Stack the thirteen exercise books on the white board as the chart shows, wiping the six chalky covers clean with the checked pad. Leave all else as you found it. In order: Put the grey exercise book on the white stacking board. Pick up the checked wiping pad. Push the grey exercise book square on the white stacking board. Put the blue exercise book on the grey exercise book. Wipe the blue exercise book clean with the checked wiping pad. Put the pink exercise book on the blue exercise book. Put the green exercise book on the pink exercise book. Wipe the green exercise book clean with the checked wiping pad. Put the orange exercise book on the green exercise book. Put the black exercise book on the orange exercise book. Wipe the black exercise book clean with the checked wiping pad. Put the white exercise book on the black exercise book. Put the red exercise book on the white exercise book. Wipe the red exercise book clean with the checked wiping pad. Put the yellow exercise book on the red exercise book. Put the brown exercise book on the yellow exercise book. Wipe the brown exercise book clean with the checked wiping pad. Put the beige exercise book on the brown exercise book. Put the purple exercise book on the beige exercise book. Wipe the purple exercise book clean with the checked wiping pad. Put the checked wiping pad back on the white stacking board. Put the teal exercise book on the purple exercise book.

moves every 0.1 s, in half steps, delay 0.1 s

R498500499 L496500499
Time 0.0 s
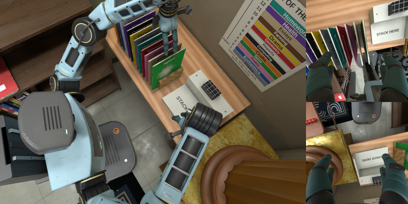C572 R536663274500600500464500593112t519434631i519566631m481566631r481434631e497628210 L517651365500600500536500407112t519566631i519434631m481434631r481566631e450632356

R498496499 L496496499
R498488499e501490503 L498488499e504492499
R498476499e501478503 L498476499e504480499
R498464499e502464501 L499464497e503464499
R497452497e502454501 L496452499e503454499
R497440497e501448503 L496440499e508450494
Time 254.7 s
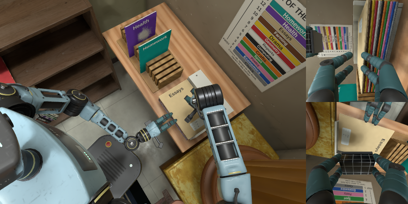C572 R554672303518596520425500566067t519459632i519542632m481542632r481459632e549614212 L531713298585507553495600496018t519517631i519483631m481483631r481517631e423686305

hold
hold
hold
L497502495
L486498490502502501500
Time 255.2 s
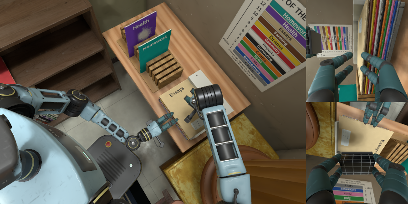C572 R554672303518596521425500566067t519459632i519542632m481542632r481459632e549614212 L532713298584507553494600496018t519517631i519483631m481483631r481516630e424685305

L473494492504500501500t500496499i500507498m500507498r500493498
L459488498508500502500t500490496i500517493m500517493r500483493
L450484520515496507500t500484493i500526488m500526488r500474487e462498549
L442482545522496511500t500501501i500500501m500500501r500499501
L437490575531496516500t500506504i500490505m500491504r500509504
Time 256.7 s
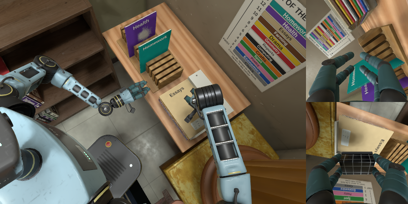C572 R554672303518596521425500566067t519459632i519542632m481542632r481459632e549614212 L497710340583504555463578551012t519514631i519486631m481486631r481514631e392673337

L435496595543500524500
L436494593540500525500
L436494593540500525500
L434494593542500526500
L436494593542500526500
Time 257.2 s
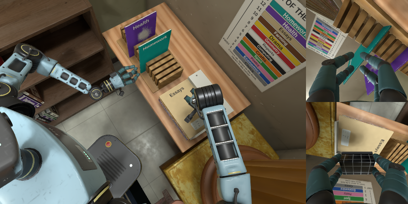C572 R554672303518596521425500566067t519459632i519542632m481542632r481459632e549614212 L483708360583502555452552570012t519514631i519486631m481485631r481514631e379663343

L436494593542500526500e463456512
L436494593540500525500
L439492588539500523500
L446494582537500522500
L459494573532500518500
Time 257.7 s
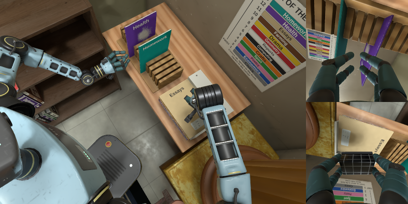C572 R554672303518596520425500566067t519459632i519542632m481542632r481459632e549614212 L471707379583500555446521581012t519514631i519486631m481485631r481514631e370654345

L472496563524498516500
L486498546517498512500
L493500529510498507500
L498498514
L501498504
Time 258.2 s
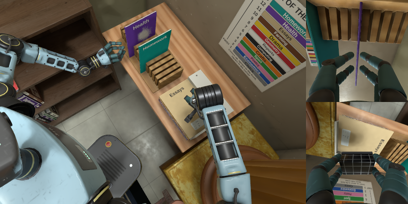C572 R554672303518596520425500566067t519459632i519542632m481542632r481459632e549614212 L466707391583500556444504583012t519514631i519486631m481485631r481514631e368651345

L500498500502500501500
Rt499518498r501531494
Rr501531494 L501500496
Rr501531494
hold
hold
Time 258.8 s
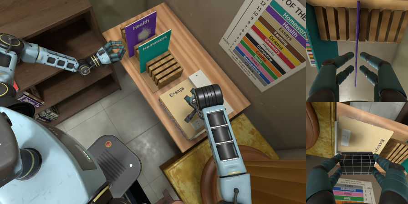C572 R554672303518596520425500566067t518459632i519542632m481542632r481459632e549614212 L466707392583499556444503583012t519514631i519486631m481485631r481514631e368651345

hold
L500498494
hold
L500496494
L500498494
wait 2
L524498505503496503500
L545498516505492504500
L556498523
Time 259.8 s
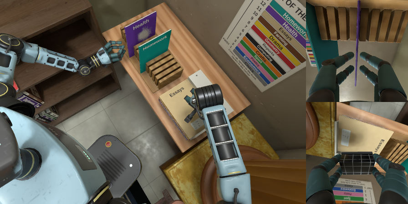C572 R554672303518596520425500566067t518459632i519542632m481542632r481459632e549614212 L467706392583500556444502583012t519514631i519486631m481485631r481514631e370652345

L550500522t500495500i500505500m500504500r500496500e557516511
L535498515
L520498508t500495500m500504500r500496500
L510498501t500500499i500505500m500504500r500501500
Ri499469494r501531494 Li500505500m500504500
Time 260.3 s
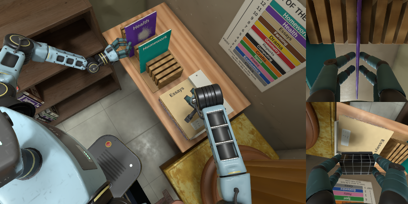C572 R554672304518596520425500566067t518459632i519542632m481542632r481459632e549614212 L475706397581499559441500581004t519511632i519490631m481489631r481511631e376653347

L504498495i500505500m500504500
Ri499469494r501531494 Li500499500m500504500
Ri499469494r501531494 L503498497i500501500m500501500r500499500
Ri499469494r501531494 L501498496t500491496i500514493m500511494r500486494
Ri499469494r501531494 L490496491t500483492i500526485m500523486r500474487
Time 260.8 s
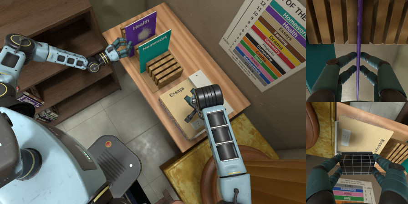C572 R554672303518596520425500566067t518459632i519542632m481542632r481459632e549614212 L476706397581500558442500581004t519513631i519493631m481493631r481513631e377653347

Ri499469494 L477492480t500478488i500532478m500530479r500468480
Ri499469494 L454488467
Ri499469494 L434484455
Ri499469494 L411484441500502500500r500470481
Rt501518498i499469494 L396486430
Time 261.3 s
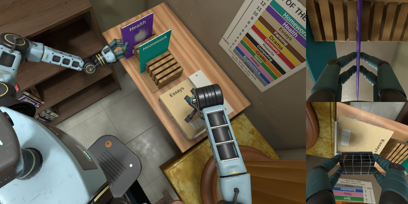C572 R554672303518596520425500566067t518459632i519542632m481542632r481459632e549614212 L468705392581500559441500581000t519510630i519495631m481494630r481510630e367650345

Ri499469494 L386488423501504498500
Ri499469494 L381490417
Ri499469494 L382490413499504497500
Ri499468494 L387490411499504496500
Ri499468494 L410490405494504492500
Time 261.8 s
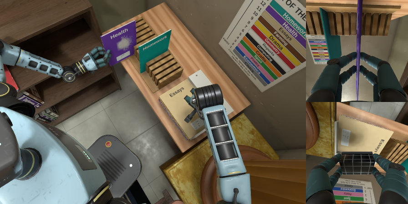C572 R554672303518596520425500566067t519459632i519542632m481542632r481459632e549614212 L448703379582501557443501582000t519510630i519495631m481494630r481510630e353643339

Ri499469494 L441492400487504488500
Ri499469494 L487494393478506483500
Ri499469494 L527496387469506478500
Ri499468494 L557496382464506474500e534540519
Ri499468494 L571496379460506473500e547550525
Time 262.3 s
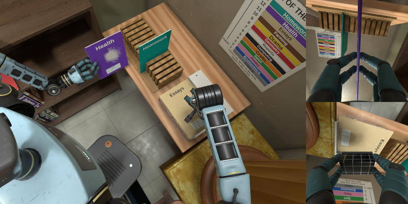C572 R554672303518596520425500566067t519459632i519542632m481542632r481459632e549614212 L439701357584501555446518582000t519510630i519495631m481494630r481510630e347641335

Ri499469494 L577496379460506473500
Ri499469494r501531494 L579498378460508473500
Ri499469494r501531494 L579498378458508472500
Ri499468494r501531494 L579498378458508472500
Ri499468494r501531494 L579496378458506474500
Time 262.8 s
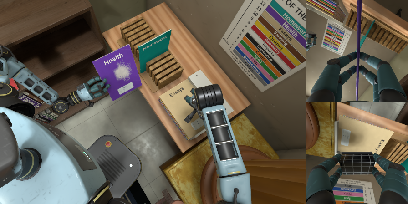C572 R554672303518596520425500566067t519459632i519542632m481542632r481459632e549614212 L454701333586500551456550574000t519510629i519495631m481494630r481510630e360656339

Ri499468494r501531494 L579496378458506474500t500481490i500531477e580580491
Ri499469494r501531494 L578496377457508476500e583578482
Ri499469494r501531494 L579496378457508476500e585576474
Ri499468494r501531494 L579498378457508476500e583574463
Ri499468494r501531494 L579498380457506476500e584570453
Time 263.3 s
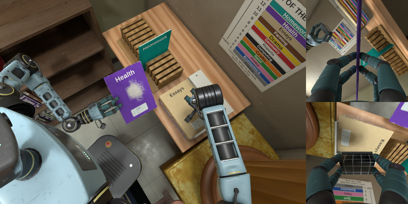C572 R554672303518596520425500566067t519459632i519542632m481542632r481459632e549614212 L470700309588500548469577556000t519510629i519495631m481494630r481510630e378674333

Ri499468494r501531494 L583498385457506476500e582562446
L592498399457504476500e583552442
L607498424457502476500e586540445
L623500454458498479500e586528451
L633500489462494480500e585514461
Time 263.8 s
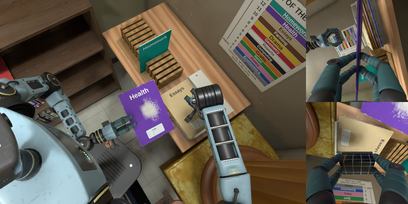C572 R554672303518596520425500566067t519459632i519542632m481542632r481459632e549614212 L487699291589500546483593533000t519510629i519495631m481494630r481510630e393685322

L635500517466490481500e582504471
L631500536472488483500e578496478
L623500542475488486500e573490481
L607500541479490487500e564486484
L588500533482492490500
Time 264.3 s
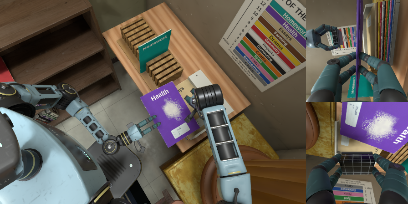C572 R554672303518596520425500566067t519459632i519542632m481542632r481459632e549614212 L513699293585499553495599510000t519510629i519495631m481494630r481510630e411688312

L563502526488494492500
L543502517491496495500
hold
L511502504
hold
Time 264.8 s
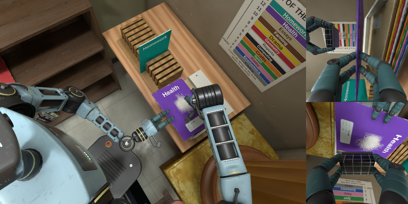C572 R554672303518596520425500566067t519459632i519542632m481542632r481459632e549614212 L526699298583500556500600500000t519510629i519495631m481494630r481510630e420686308

Lt500481491m500530479
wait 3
L499502497
L498502499
hold
hold
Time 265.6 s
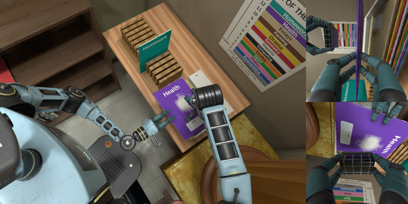C572 R554672303518596520425500566067t519459632i519542632m481542632r481459632e549614212 L527699299583501556500600500000t519510629i519495631m481494630r481510630e420686308

L501502498503500499500
hold
hold
hold
L506512494500500500500
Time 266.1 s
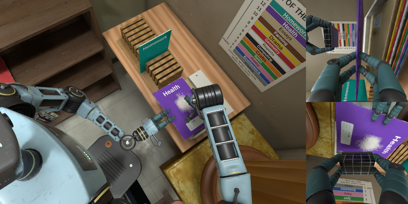C572 R554672303518596520425500566067t519459632i519542632m481542632r481459632e549614212 L527699299583500556500600500000t519510629i519495631m481494630r481510630e420686308

L511524493497500501500
L518542491496500505500
L519556491496500507500
L518564495496500507500
L512564495496502507500
